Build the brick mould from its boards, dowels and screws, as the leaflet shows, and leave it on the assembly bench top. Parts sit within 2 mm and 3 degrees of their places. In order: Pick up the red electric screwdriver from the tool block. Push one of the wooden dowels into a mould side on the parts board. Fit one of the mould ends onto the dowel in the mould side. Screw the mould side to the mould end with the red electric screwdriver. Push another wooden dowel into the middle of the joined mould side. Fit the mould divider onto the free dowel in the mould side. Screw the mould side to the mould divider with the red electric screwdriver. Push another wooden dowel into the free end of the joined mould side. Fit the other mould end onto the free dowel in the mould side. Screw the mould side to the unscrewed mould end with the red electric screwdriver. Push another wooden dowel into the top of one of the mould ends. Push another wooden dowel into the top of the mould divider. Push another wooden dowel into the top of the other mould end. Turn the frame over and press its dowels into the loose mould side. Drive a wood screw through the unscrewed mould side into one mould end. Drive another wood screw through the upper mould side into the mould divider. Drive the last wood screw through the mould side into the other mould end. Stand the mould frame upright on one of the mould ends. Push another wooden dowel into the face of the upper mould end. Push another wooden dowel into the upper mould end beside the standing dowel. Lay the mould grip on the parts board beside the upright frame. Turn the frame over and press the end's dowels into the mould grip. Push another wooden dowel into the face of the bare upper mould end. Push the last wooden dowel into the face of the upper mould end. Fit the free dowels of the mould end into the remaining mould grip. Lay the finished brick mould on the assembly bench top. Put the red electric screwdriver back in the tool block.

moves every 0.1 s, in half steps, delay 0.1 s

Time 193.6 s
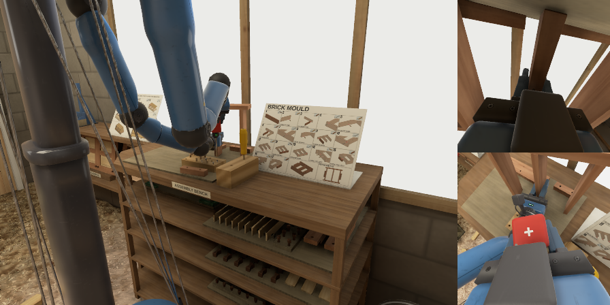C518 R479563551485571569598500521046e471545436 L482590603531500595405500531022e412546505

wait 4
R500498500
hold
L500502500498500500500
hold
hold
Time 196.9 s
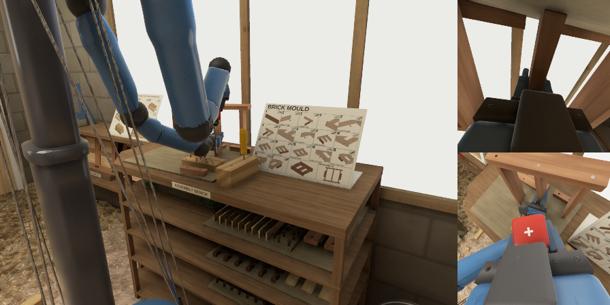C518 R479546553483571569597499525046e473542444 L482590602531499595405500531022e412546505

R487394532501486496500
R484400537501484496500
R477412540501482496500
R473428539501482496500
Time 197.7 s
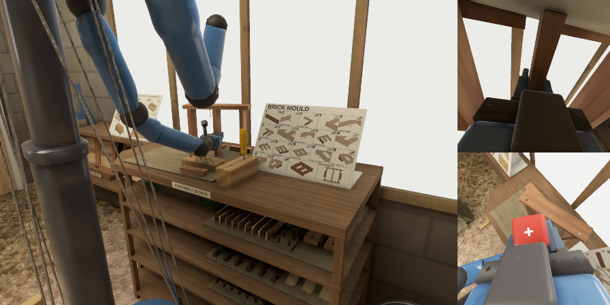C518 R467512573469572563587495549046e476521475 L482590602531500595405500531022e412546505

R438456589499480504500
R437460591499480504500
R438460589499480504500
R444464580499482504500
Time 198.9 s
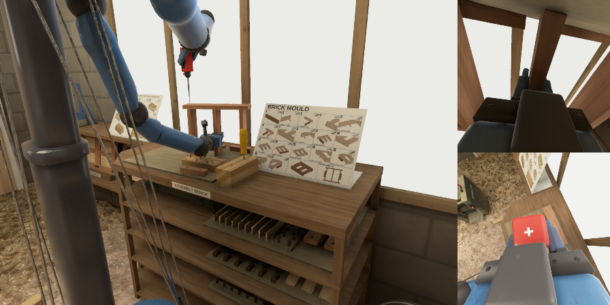C518 R445504605451571551572500570046e470484498 L482590602531499595405500531022e412546505

hold
R502502502
R500504502
R500504502
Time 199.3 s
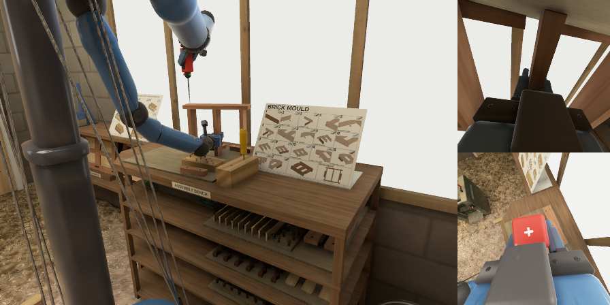C518 R445505605451571551572500569046e470484498 L482590602531500595405500531022e412546505

R500504500
R500504500
R500504498
R500504498
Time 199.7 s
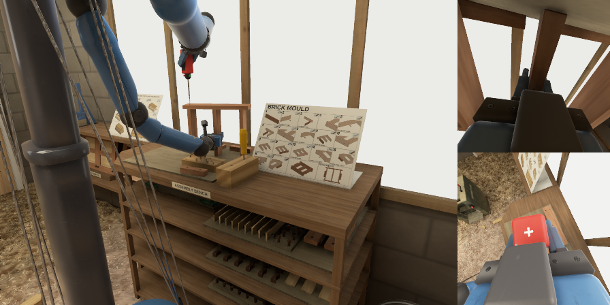C518 R445507605451571551572500569046e470484498 L482590602531500595405500531022e412546505

R500504500
R500502500
hold
hold
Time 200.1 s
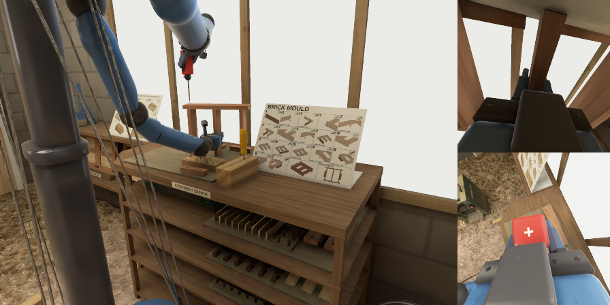C518 R445508605451571551572500569046e470485497 L482590602531500595405500531022e412546505

hold
R500506500
R500514500
R500518500
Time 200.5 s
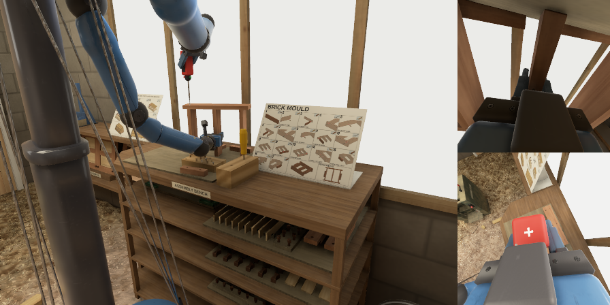C518 R445509605451571551572500569046e470485497 L482590602531500595405500531022e412546505

R500520498
R500522498
R500526498
R500528500
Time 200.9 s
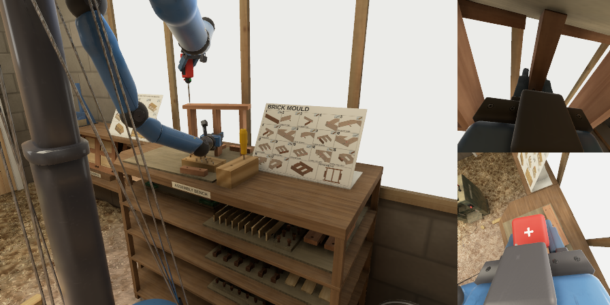C518 R445511605451570552572500569046e470487497 L482590602531500595405500531022e412545505

hold
R502530502
hold
hold
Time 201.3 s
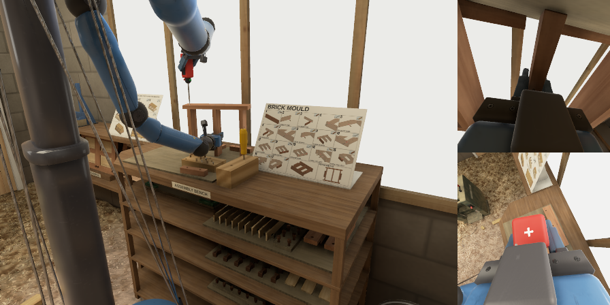C518 R445511605450570552572500570046e470487497 L482590602531500595405500531022e412545505

R500532502
hold
hold
R502534502
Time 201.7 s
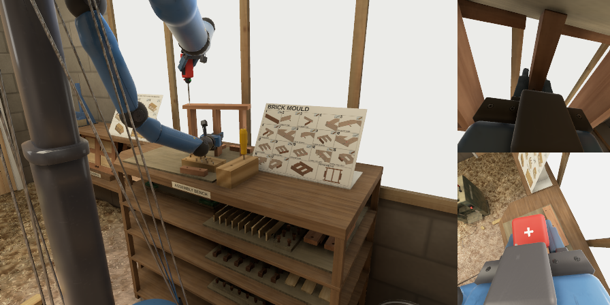C518 R445511605450570552572499570046e470487497 L482590602531500595405500531022e412546505

hold
hold
hold
R500536502
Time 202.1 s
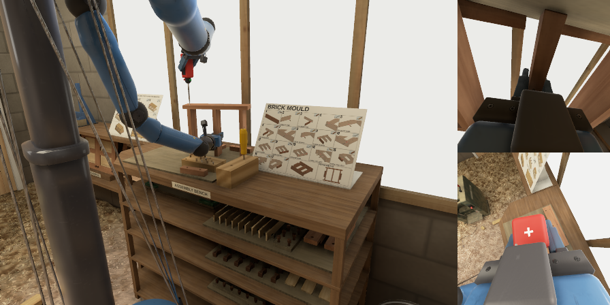C518 R445511605450570552572500570046e470486497 L482590602531500595405500531022e412546505

hold
hold
hold
hold
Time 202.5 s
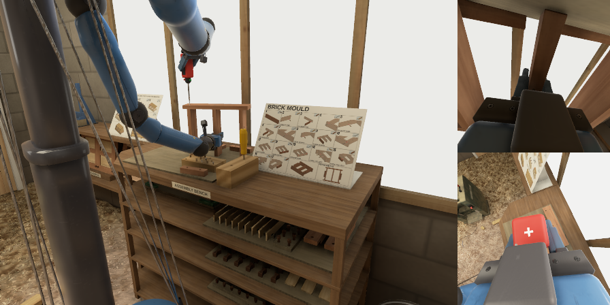C518 R445511605450570552572499570046e470487497 L482590602531500595405500531022e412546505

R502538502
hold
hold
R500540502
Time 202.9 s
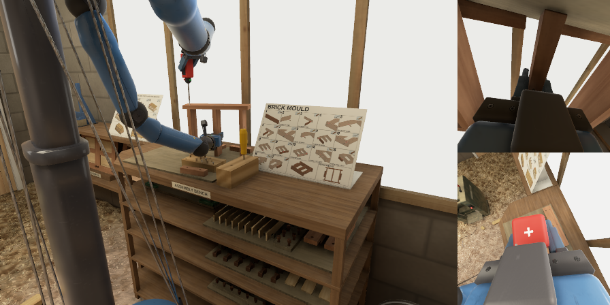C518 R445511605450569552572500570046e470487497 L482590602531500595405500531022e412546505

hold
hold
hold
hold
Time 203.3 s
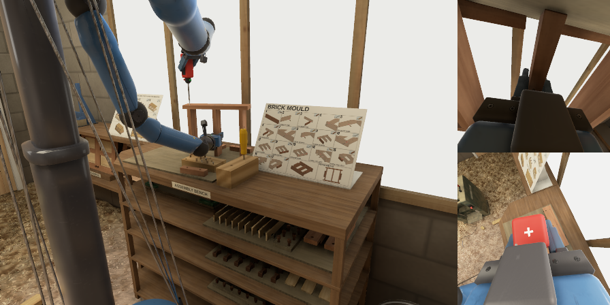C518 R445511605450569552572499570046e470487497 L482590602531500595405500531022e412546505

R500542502
hold
hold
hold
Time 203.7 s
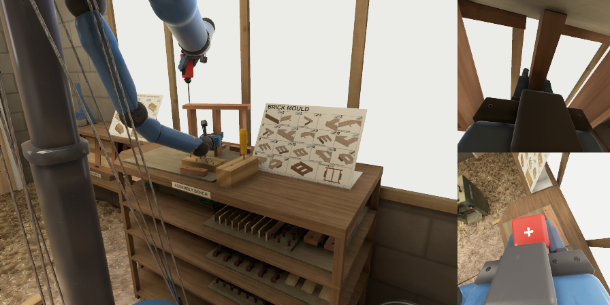C518 R445511605450569552572499569046e470487497 L482590602531500595405500531022e412546505

hold
hold
hold
hold
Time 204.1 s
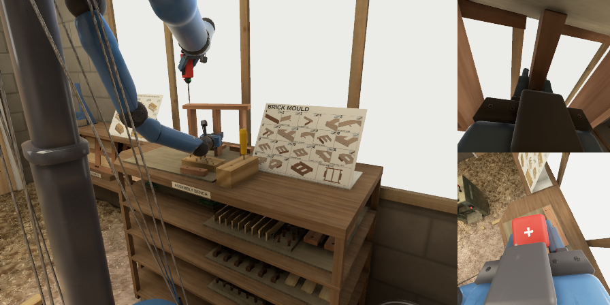C518 R445511605450569552572499570046e470487497 L482590602531500595405500531022e412546505

hold
R500544502
hold
hold
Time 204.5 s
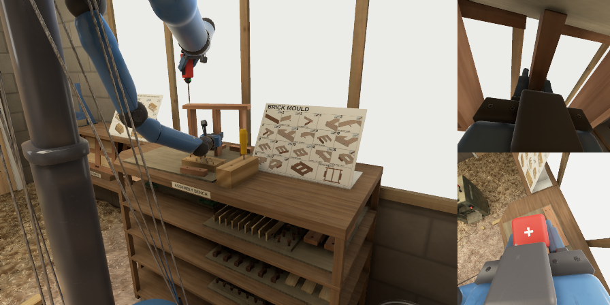C518 R445511605450569552572499570046e470487497 L482590602531500595405500531022e412546505

hold
R500546502
hold
hold
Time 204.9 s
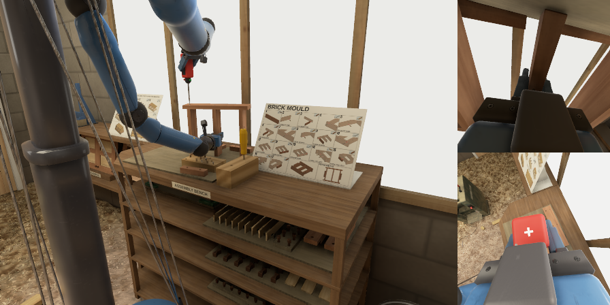C518 R445511605450569552572499570046e470487497 L482590602531500595405500531022e412546505

hold
R502548502
hold
hold
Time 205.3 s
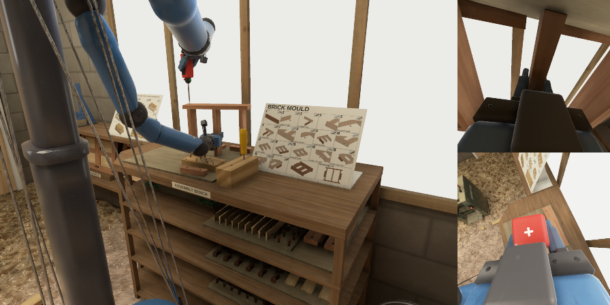C518 R445511605450569552572499570046e470487497 L482590602531500595405500531022e412546505

hold
hold
R500550502
hold
